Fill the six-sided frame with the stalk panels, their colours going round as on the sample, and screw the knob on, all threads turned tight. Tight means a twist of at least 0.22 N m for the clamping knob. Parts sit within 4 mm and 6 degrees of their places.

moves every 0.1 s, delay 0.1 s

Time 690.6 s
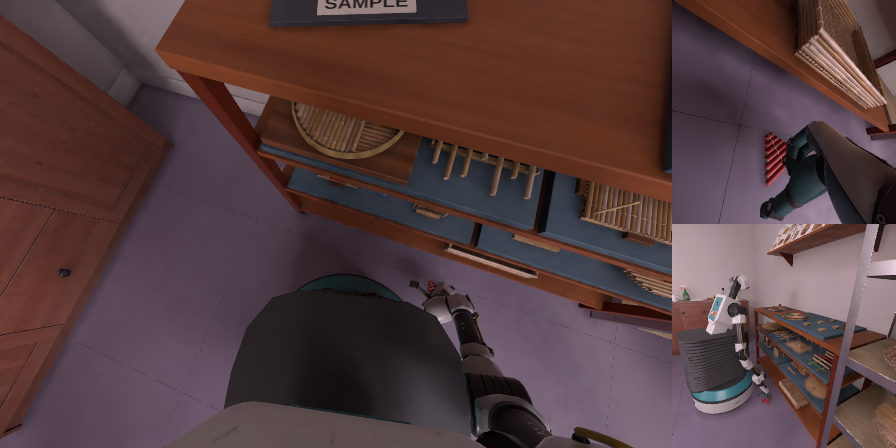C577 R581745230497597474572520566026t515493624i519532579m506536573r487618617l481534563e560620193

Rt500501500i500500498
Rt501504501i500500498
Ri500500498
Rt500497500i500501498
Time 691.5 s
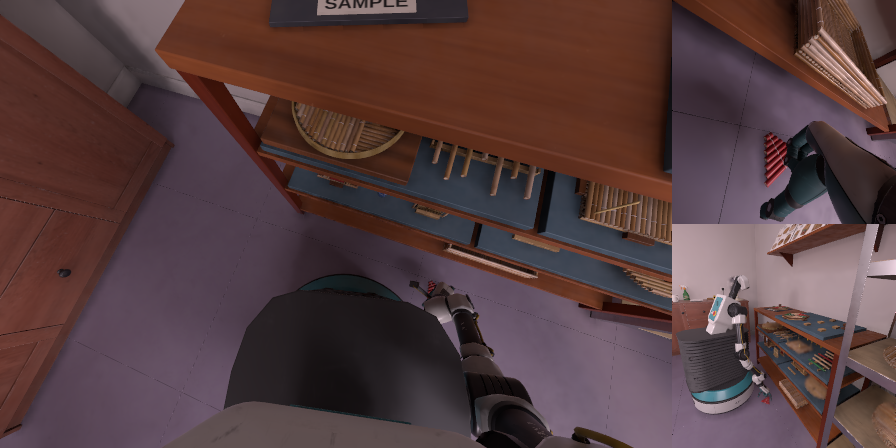C577 R581745230497597474572520566028t515492624i519534573m506536573r487618617l481534563e560620193

Rt500501500i500501498
Rt500504501i500501498
Rt500503500
Rt500497499i500501498
Rt500497499
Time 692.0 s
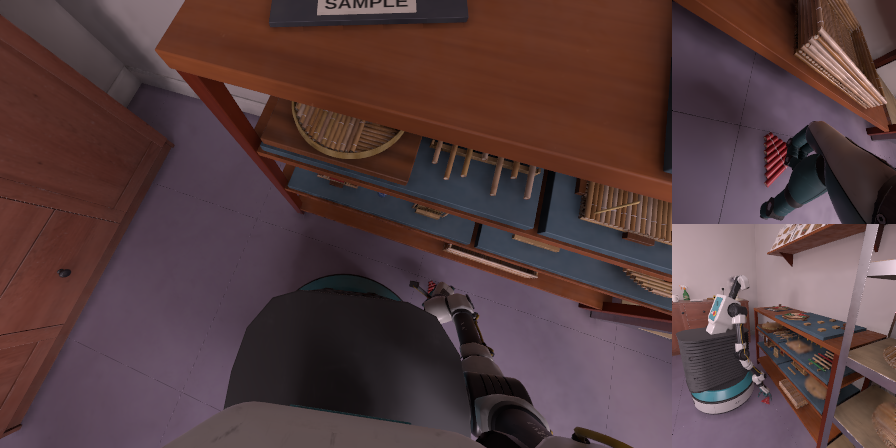C577 R581745230497597474572520566027t515493624i519535571m506536573r487618617l481534563e560620193

Rt501502500i500501498
Rt502515503
Ri500501499
Rt501514503i501501499
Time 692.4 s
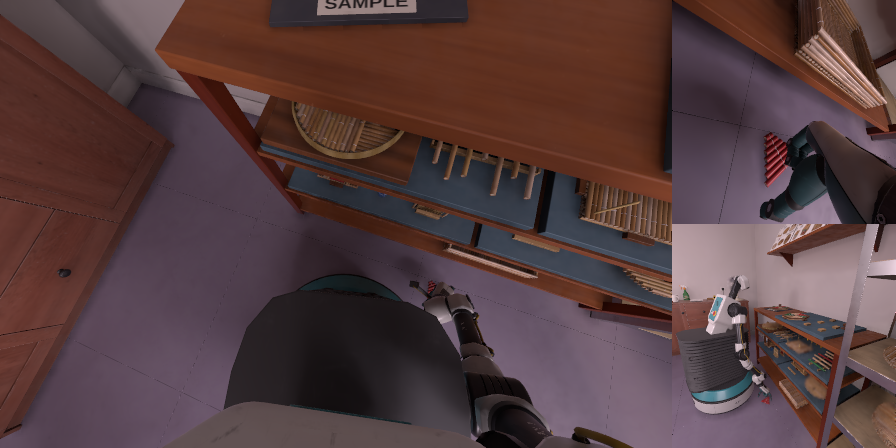C577 R581745230497597474572520566026t515495624i519536569m506536573r487618617l481534563e560620193

Rt501515502
Rt502514502i500501499
Rt502512501i500501499
Rt501507500
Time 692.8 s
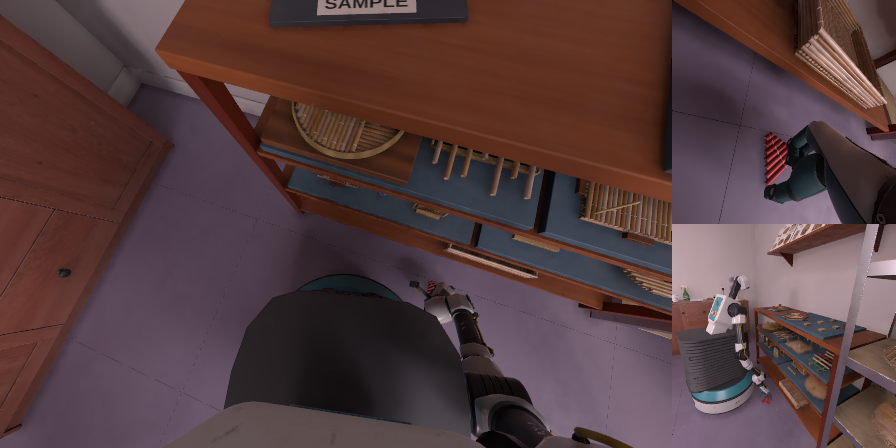C577 R581745230497597474572520566008t517514627i520538568m506536573r487618617l481534563e560620193

Rt500504500i500501499
Rt500503500i500501499
Rt500503500i500501499
Ri500501499
Ri500501499
Ri500501499
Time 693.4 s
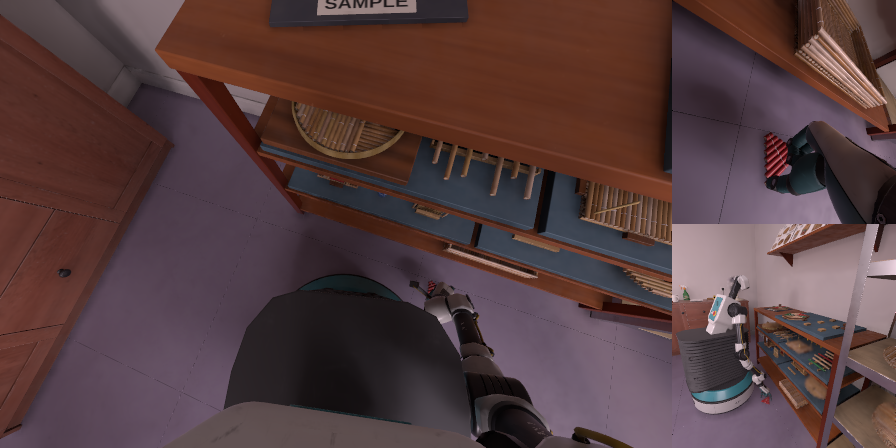C577 R581745230497597474572520566000t518523628i520541564m506536573r487618617l481534563e560620193

Ri500501499
Ri500501499
Ri500501499
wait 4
Rr501493503
hold
Rr501493503
Rr500497501
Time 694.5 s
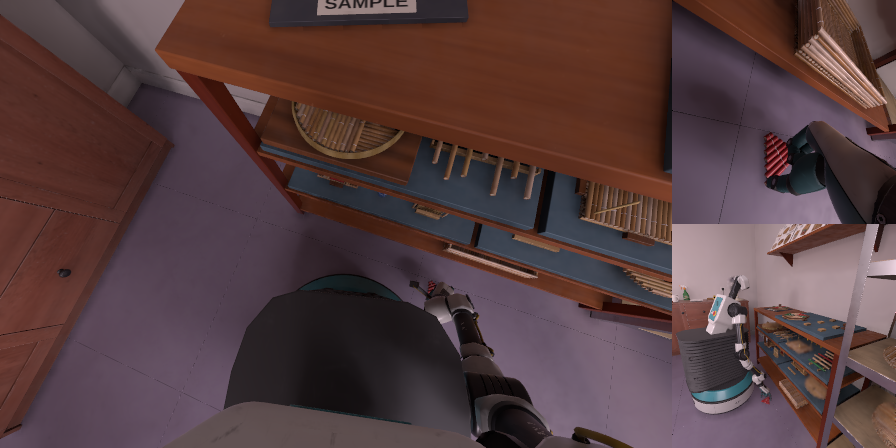C577 R581745230497597474572520566000t518523628i520541564m506536573r487612620l481534563e560620193

hold
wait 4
R502501504503501499500
R503504507504502498500
R502506506503502499500
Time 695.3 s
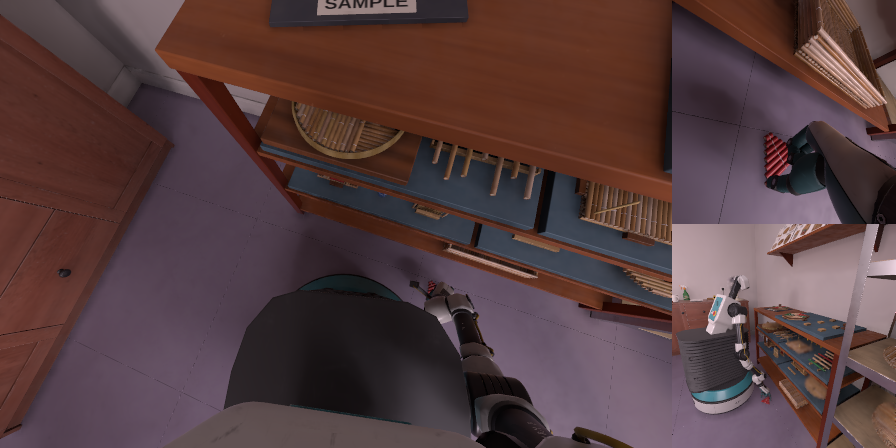C577 R582746230498597475573519566000t518523628i520541564m506536573r487610621l481534563e560620194

R500507502
R499506500
R499505501
R500504500
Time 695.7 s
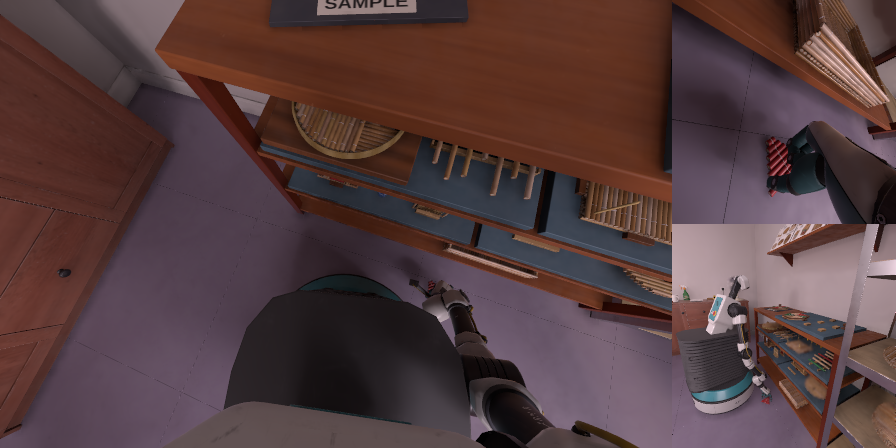C577 R582749232498597478574517565000t518523628i520541564m506536573r487610621l481534563e559621201

R500503500
R500502500
R500502500
R499501500
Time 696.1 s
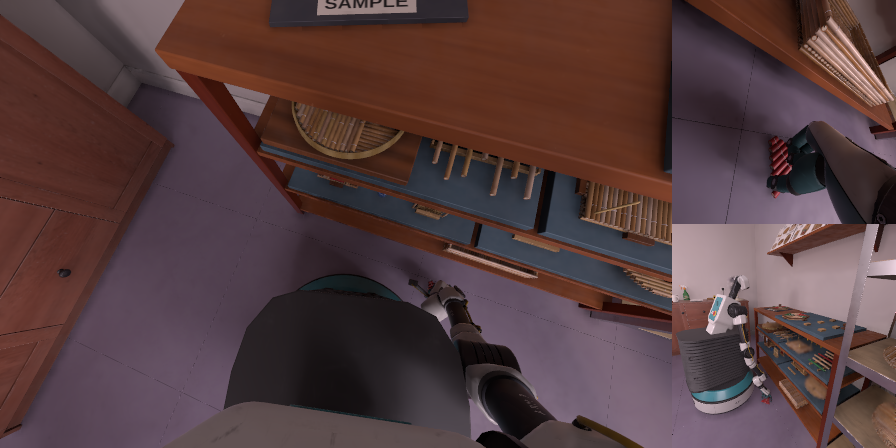C577 R582751232498597478574516565000t518523628i520541564m506536573r487610621l481534563e558622207

R499500500
hold
hold
hold
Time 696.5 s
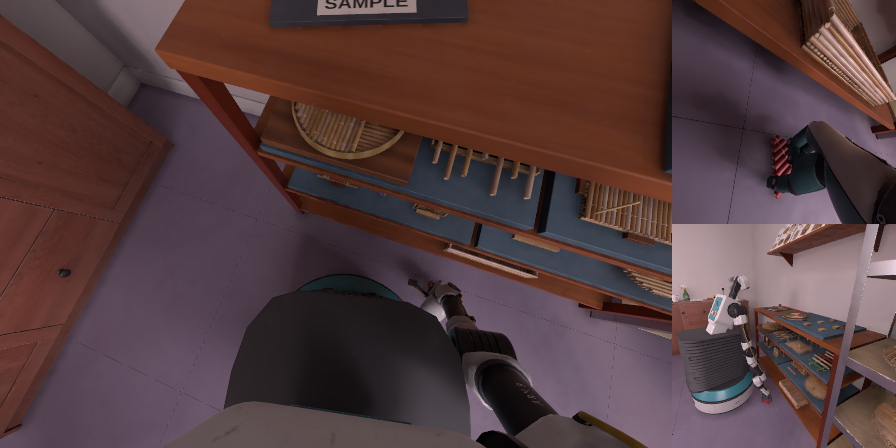C577 R582752232498597478574516565000t518523628i520541564m506536573r487610621l481534563e557622212

R500498500
hold
hold
hold
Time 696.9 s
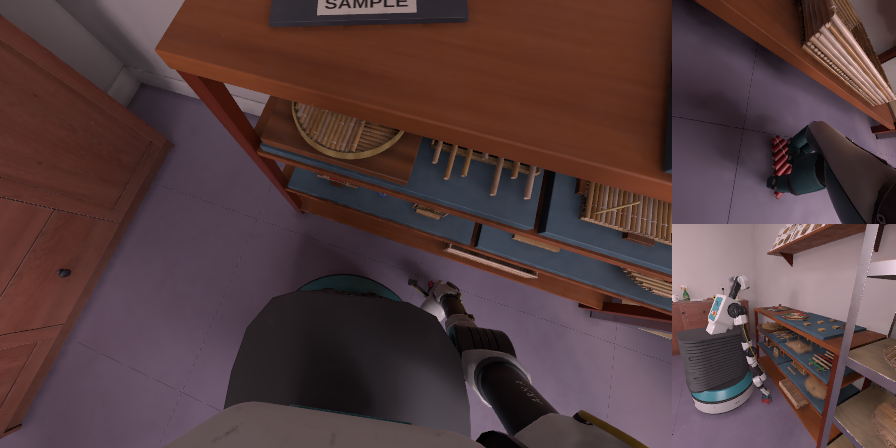C577 R582752232498597478574517565000t518523628i520541564m506536573r487610621l481534563e557622213

hold
hold
hold
R500497501
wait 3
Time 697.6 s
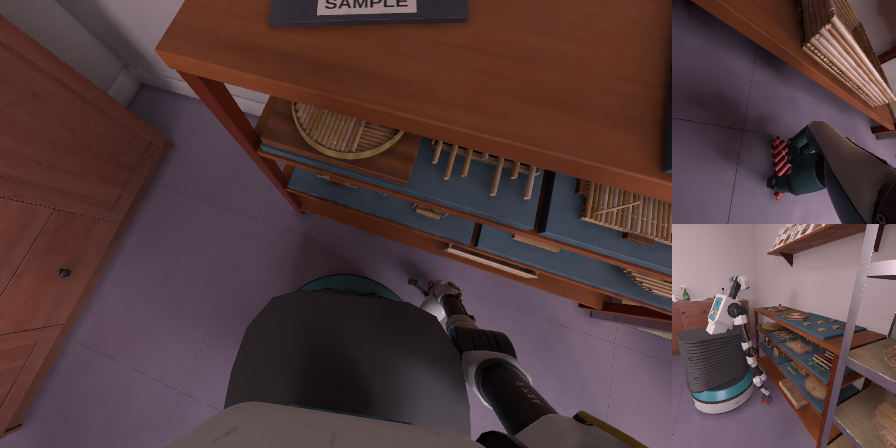C577 R582752232498597478574516565000t518523628i520541564m506536573r487610621l481534563e557622212

R500498499
Re497500511
R499499500
Re498500508
R499498500
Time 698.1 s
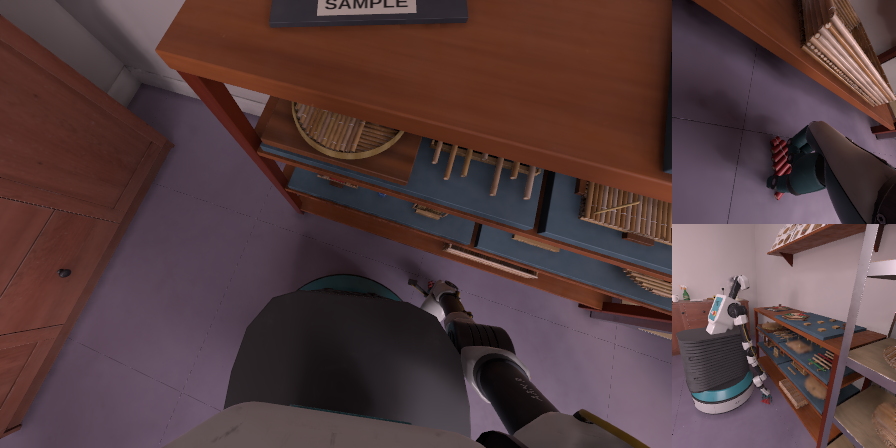C577 R582752232498597478574516565000t518523628i520541564m506536573r487610621l481534563e557622215

R498497502501500500500
hold
hold
hold
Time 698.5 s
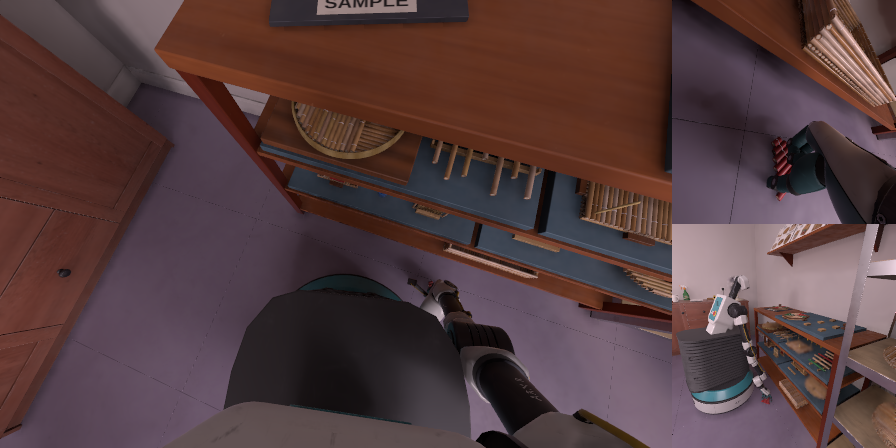C577 R582752232498598478574516565000t518523628i520541564m506536573r487610621l481534563e556622214

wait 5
R500497499
Re501499502
R501498498501499501500
Re500499504
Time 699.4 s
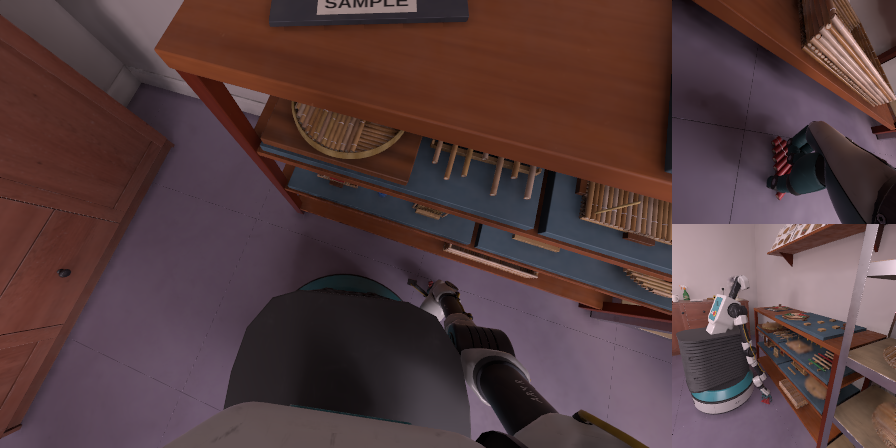C577 R582753232498598478574516565000t518523628i520541564m506536573r487610621l481534563e557622214

R501498498501500501500
Re500499503
R501497499501500500500
hold
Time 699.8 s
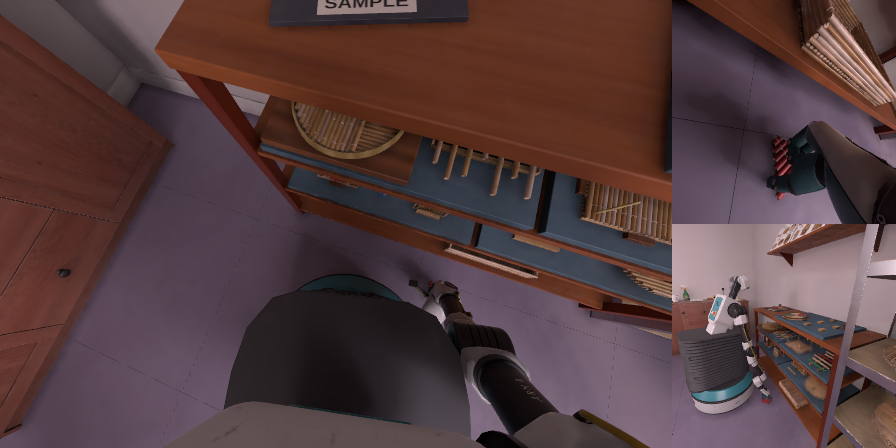C577 R582753232496598480574516566000t518523628i520541564m506536573r487610621l481534563e557622214

hold
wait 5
Rr500496501
Rr500492502
hold
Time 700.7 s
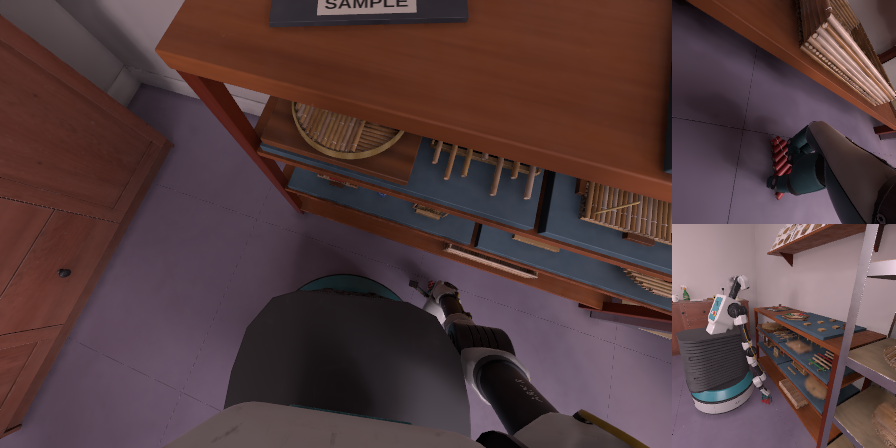C577 R582753232497598480573516566000t518523628i520541564m506536573r487608621l481534563e557622214

Rr500494501
R499498499r500494501
Rr500493501
Rr500493501
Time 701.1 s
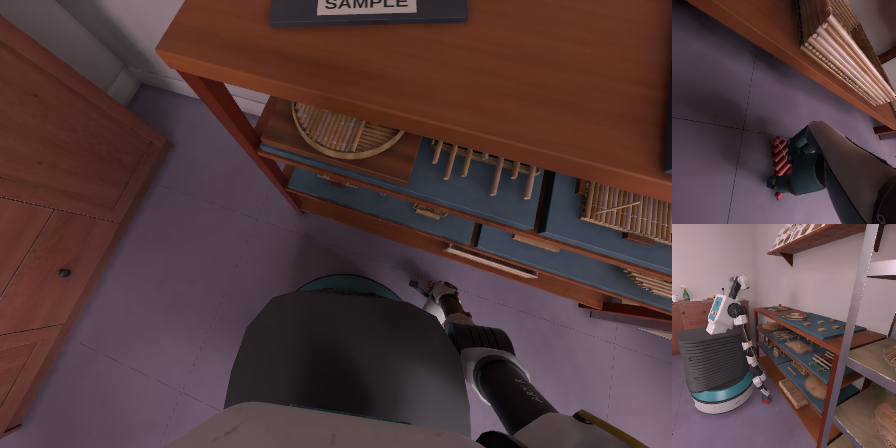C577 R582753232497598480573516566000t518523628i520541564m506536573r487601623l481534563e557622214

Rr500493501
hold
hold
hold
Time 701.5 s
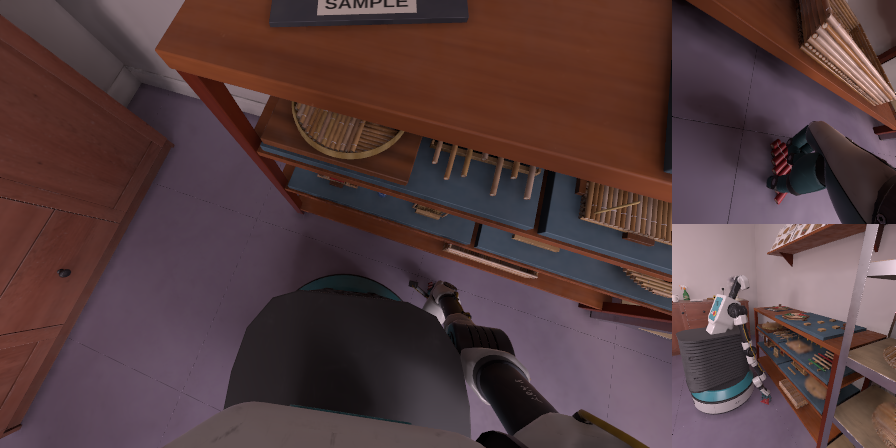C577 R582753232497598480573516566000t518523628i520541564m506536573r487596623l481534563e557622214

Rr500497500
hold
hold
Rr500497500
hold
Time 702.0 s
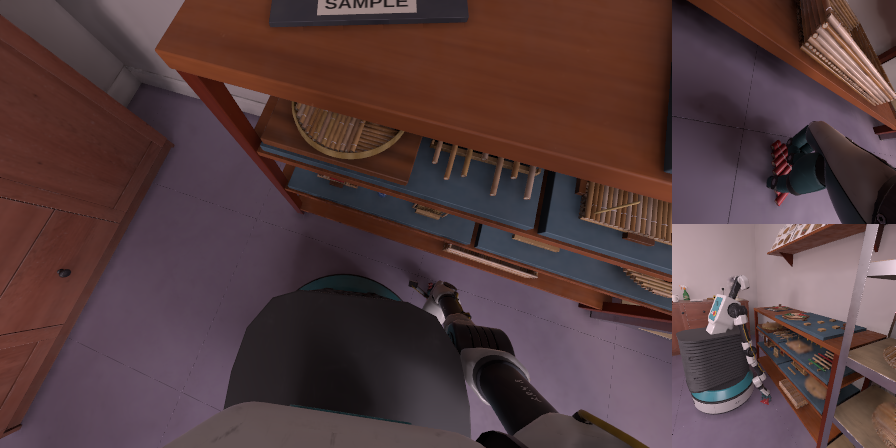C577 R582753232497598480573516566000t518523628i520541564m506536573r487594623l481534563e556622214

Rr500497500
Rr500497500
Rr500497500
Rr500497500
